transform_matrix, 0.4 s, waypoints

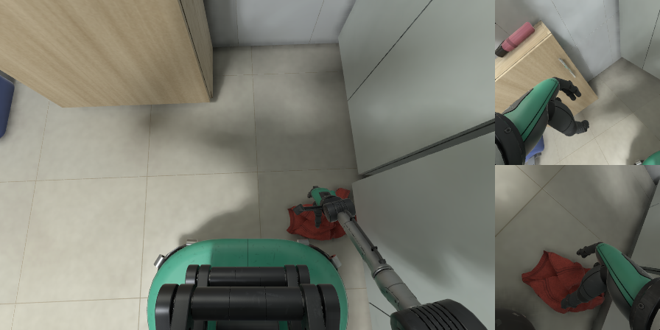R 323 -238 92, -42 -6 -91, 91 0 -42, 96, tips 15 -12 123, 24 104 125, 7 106 125, -10 40 66, -21 39 60. L 458 195 807, -5 -14 -99, -99 9 4, 54, tips 15 -12 124, 24 -82 125, 7 -81 125, -10 -40 66, -22 -39 59. Base. Head 0 46. Camera 283 0 949, 23 0 -97, 0 -100 0
right matrix: -0.028 0.907 -0.420 0.323 0.998 0.002 -0.060 -0.238 -0.054 -0.421 -0.906 0.092; gripper: 0.096; thumb: 0.015 -0.012 0.123; index: 0.024 0.104 0.125; middle: 0.007 0.106 0.125; ring: -0.010 0.040 0.066; little: -0.021 0.039 0.060
left matrix: -0.087 -0.995 -0.050 0.458 -0.986 0.094 -0.138 0.195 0.142 0.037 -0.989 0.807; gripper: 0.054; thumb: 0.015 -0.012 0.124; index: 0.024 -0.082 0.125; middle: 0.007 -0.081 0.125; ring: -0.010 -0.040 0.066; little: -0.022 -0.039 0.059
base: 0.000 0.000 0.000
head: 0.001 0.801

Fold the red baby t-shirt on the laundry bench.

right matrix: -0.028 0.907 -0.420 0.320 0.998 0.003 -0.060 -0.235 -0.054 -0.421 -0.906 0.064; index: 0.024 0.106 0.124
left middle: 0.007 -0.082 0.125; little: -0.021 -0.039 0.059
